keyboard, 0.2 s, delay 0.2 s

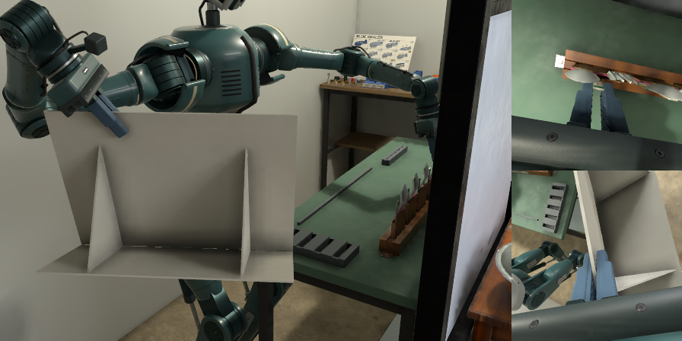R -229 231 844, 56 81 18, -7 26 -96, 3. L 532 500 1467, 23 96 -15, -56 1 -83, 11. Base. Camera 623, 0 34 94, 100 1 0

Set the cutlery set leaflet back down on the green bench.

R> x3 L> f5 w1 x3
